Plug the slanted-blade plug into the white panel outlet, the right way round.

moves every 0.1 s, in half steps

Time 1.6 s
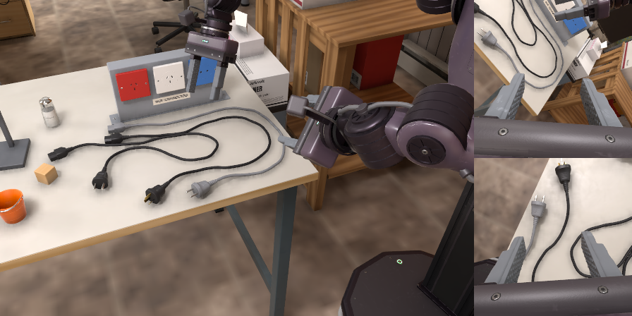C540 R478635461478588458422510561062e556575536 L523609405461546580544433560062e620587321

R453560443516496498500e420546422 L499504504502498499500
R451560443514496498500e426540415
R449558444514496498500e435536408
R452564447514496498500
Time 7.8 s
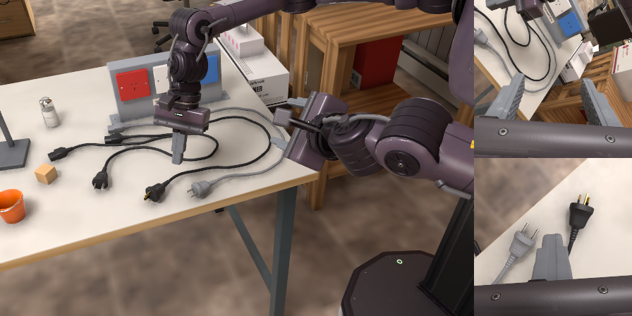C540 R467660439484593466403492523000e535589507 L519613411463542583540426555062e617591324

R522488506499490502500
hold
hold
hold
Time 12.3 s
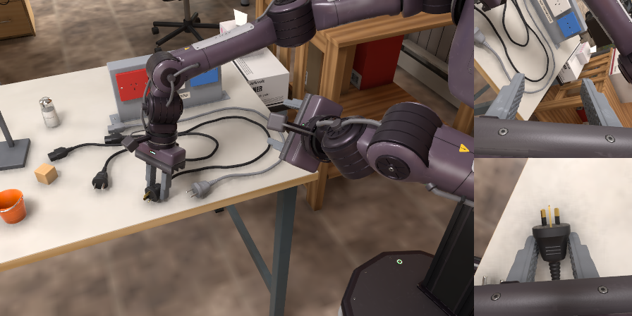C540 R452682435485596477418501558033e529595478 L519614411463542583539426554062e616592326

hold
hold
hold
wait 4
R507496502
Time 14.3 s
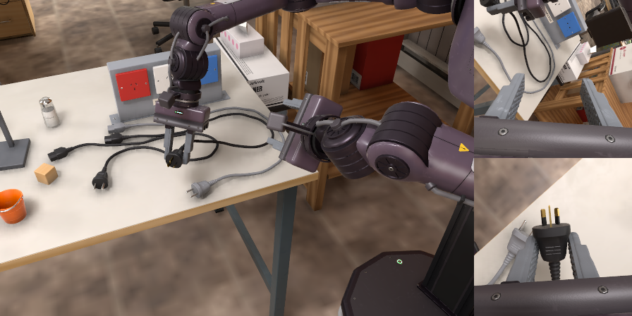C540 R467660440484592465403492523032e535589508 L518614411464541583539425554062e616592326

R566456521494466510500 L489516520509500493500
R564456522494466510500 L478530539514498490500
R564456522494468510500 L467542555519498486500
R566456521493468510500 L461548563523498485500
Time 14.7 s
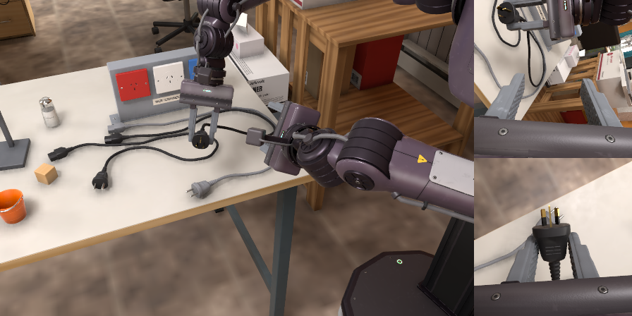C540 R480650445485589457401483499032e544584523 L512622421467534588531416545062e610597333

R567456523494468510500 L457548564525498485500
R564456522494468510500 L459548563523498485500
R557460519494470508500 L464544558521498486500
R545470514495478505500 L474534542516496489500
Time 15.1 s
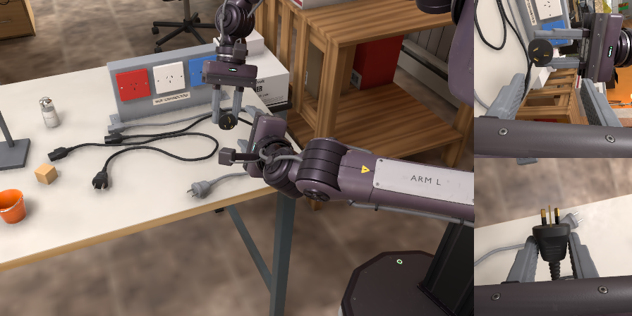C540 R493641450489586451405476478032e554577534 L503632435469523592520407530062e601603349

R529482508499486502500 L484520525510496493500
R515490502 L494508510505498496500
R506496498500498500500
hold
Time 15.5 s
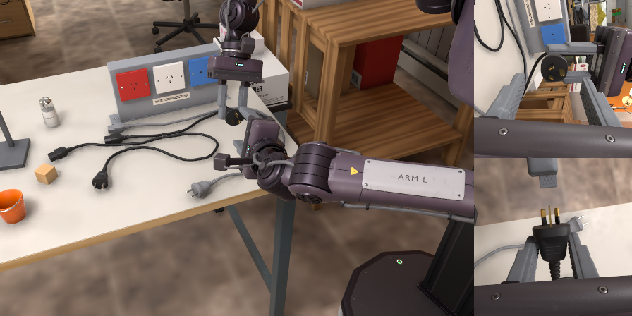C540 R496640450491586450407475474032e556576536 L501634437468521593518405527062e599604355

hold
hold
hold
R501498502
R498498501 L502496501
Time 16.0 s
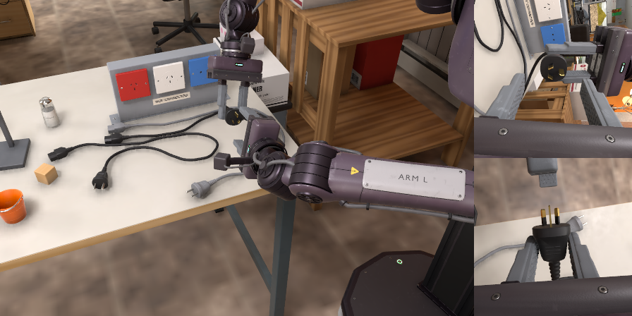C540 R495640450491586450407475474032e556576536 L501634437468521593518405527062e599604355

hold
hold
R504498501
hold
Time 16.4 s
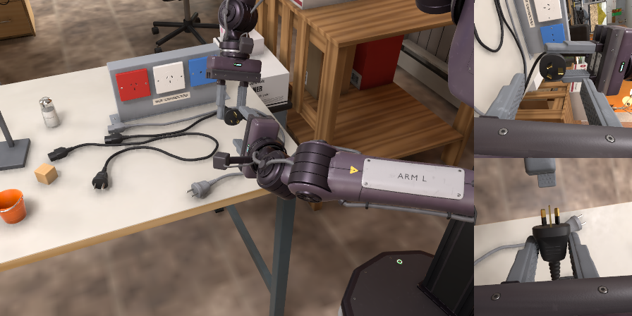C540 R495640450491586450407475474032e556576536 L501634437468521593518405527062e599604355

L504498501500500500490
L502500508
L497502518501500498500
L492504529503500497500
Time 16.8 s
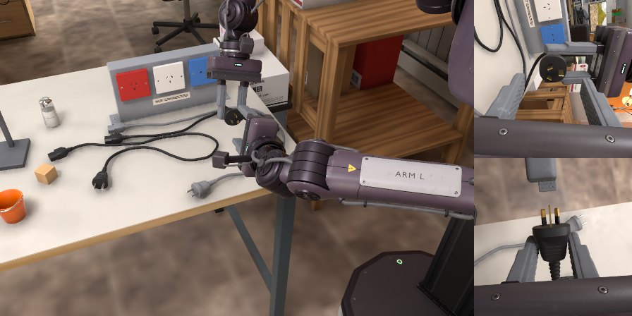C540 R495640450491586450407475474032e556576536 L500634439469521593517405527062e598604357

L487506541503500497500
L487508543501498498500
L490506540
L493504529
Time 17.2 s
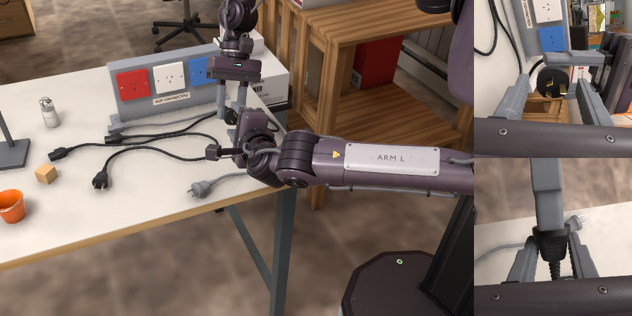C540 R495640451491586450407475474032e556576536 L497637448469520593515404525052e594602367

L499500517
L502500508
hold
hold
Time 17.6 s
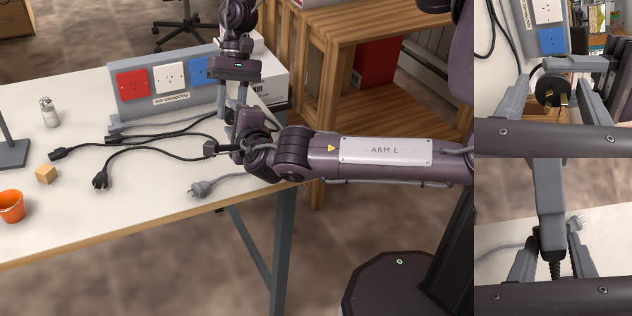C540 R495640450491586450407475474032e556576536 L496637451468520593515404525052e593601370

L506496500500500500460
L506498500500500500460
L506498498500500500460
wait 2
L506496500500500500460
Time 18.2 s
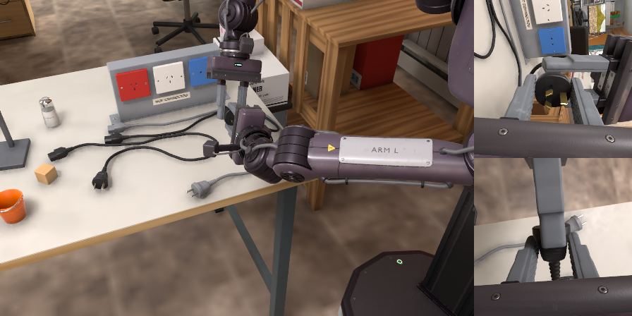C540 R495640450491586450407475474032e556576536 L496637450468520593515404525036e593601370

L506498500500500500490
L506498500500500500490
L506498500500500500490
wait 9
R502498499501500502540
hold
R504498499
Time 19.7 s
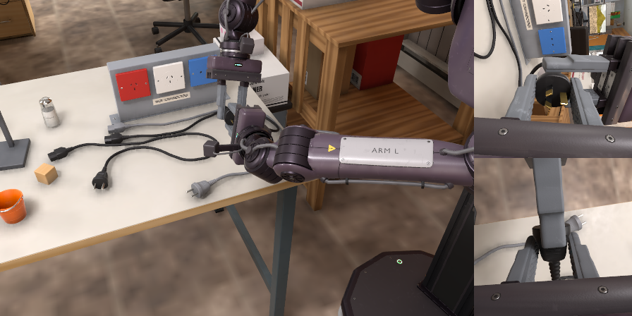C540 R495640450491586450407475474032e556576536 L496637451468520593515404526036e593602370

hold
hold
hold
hold
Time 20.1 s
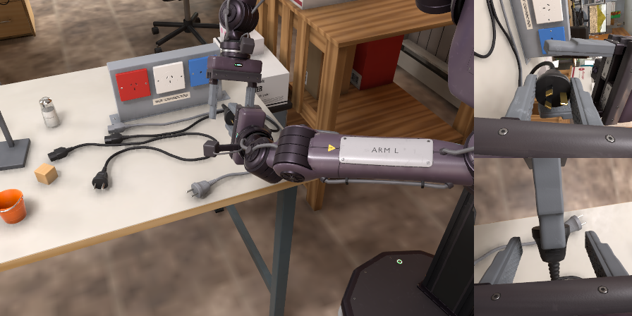C540 R495640450491586450407475474073e556576536 L496637451468520593515404526036e593602370

hold
L506496498504498491500
L506496498510494470500
L506498500520488445500
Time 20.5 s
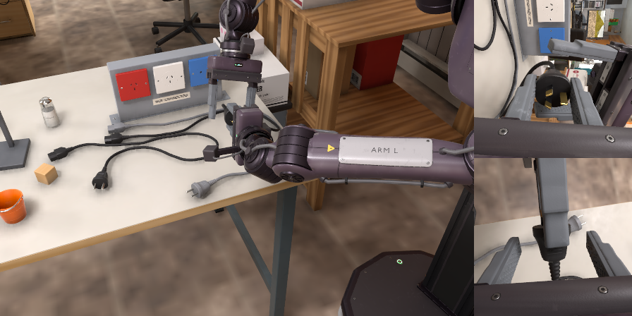C540 R495640450491586450407475474072e556576536 L496637450469520593498402521036e593602371

L506498500526484422500e497494513
L506498500531482410500e497494505
L506496498532480406500
L506496498533478404500e497496511
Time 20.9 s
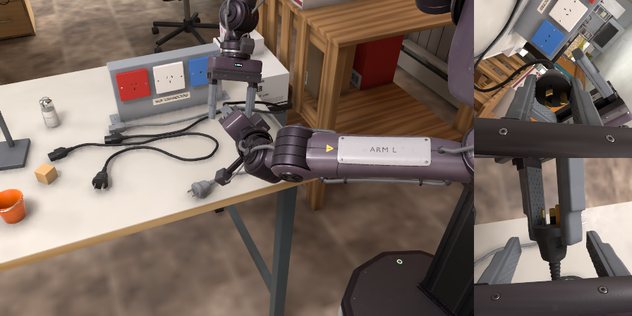C540 R495640450491586450407475474072e556576536 L496637450469520593435424494036e593601372

L506496500533478404500e499496504
L506498498532480406500e497496505
L506498498532480406500e496496509
L506496498533478404500e498498507
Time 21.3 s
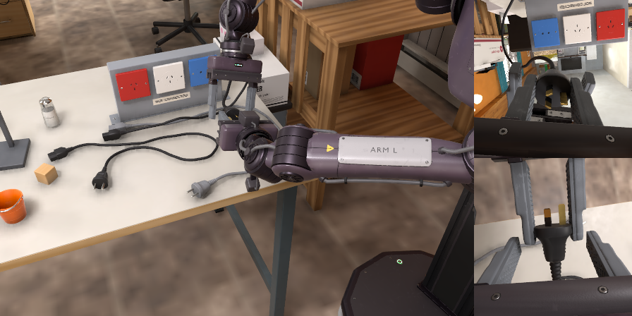C540 R495640450491586450407475474072e556576536 L496637450469520593405490470036e593602371

L506496500533478404500e498496509
L506498498534480405500e497494511
L506498498534480405500e496494509
L506496500532480406500e496496507
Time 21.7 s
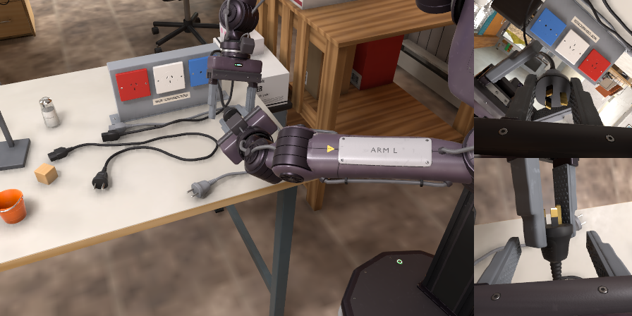C540 R495640450491586450407475474072e556575536 L496637450469520593425555463036e593602371

L506496500532480406500e496496509
L506496498530482415500e496496509
L506496498523486433500
L504496499513490459500
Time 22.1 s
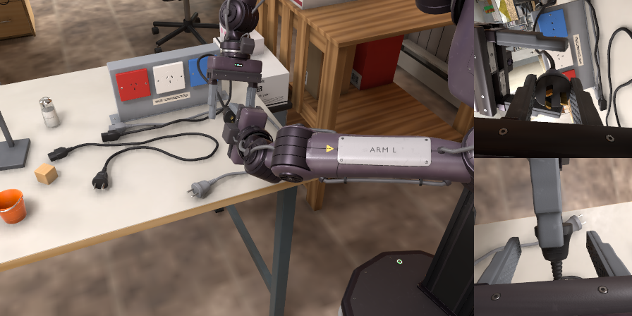C540 R495640450491586450407475474072e556576536 L496637450469520593477593472036e593601372

L504498501506496484500e498494507
L506498500
hold
hold
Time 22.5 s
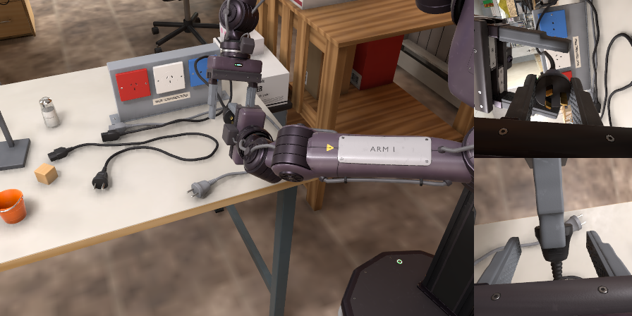C540 R495640450491586450407475474072e556576536 L496637451469520593485595474036e593601371

hold
R499498502501500496478
R495500505500498494460
R496500501499498496460
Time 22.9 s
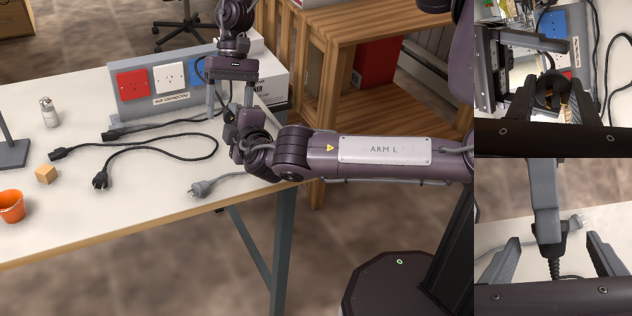C540 R494641451494586450406477473072e555576535 L496637450469520593485595474036e593601371

R500498500499500498460
R504496501500500500460
R504496499500500500460
R504498499500500500462
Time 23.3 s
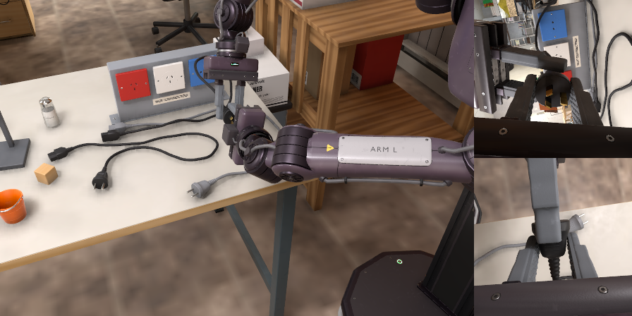C540 R494640451494586450406478473030e555577535 L496637450469520593485595474036e593601371

hold
L506496500502500499500
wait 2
R502498499501500502500 L508496500500500500515
hold
